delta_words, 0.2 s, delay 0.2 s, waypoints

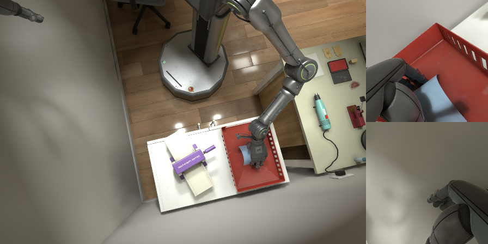R -392 524 282, 0 100 0, -73 0 -69, 114, tips 18 -13 147, 25 124 148, 5 125 149, -15 125 145, -33 123 122. L 369 1394 36, 2 100 -1, -22 1 98, 104, tips 18 4 148, 25 -115 151, 4 -121 149, -15 -119 145, -33 -115 126. Camera 1415, -1 99 16, 100 1 0

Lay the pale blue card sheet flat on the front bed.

R near 1 tipaway 0 L right 1 down 2 away 1 tipaway 0 close 33t500485503i500513500m500510501r500510500l499504502
